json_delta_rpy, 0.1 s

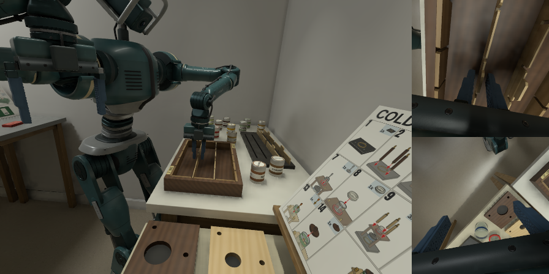R 258 -361 263, -1 0 -100, 26 97 0, 110. L 346 28 45, 0 0 -100, 93 37 0, 20. Base. Camera 649 -575 347, -39 86 -32, 90 43 5

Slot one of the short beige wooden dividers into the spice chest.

{"left": {"position": {"x": 0.1, "y": 0.1, "z": 1.5}, "grip": 0.20}}
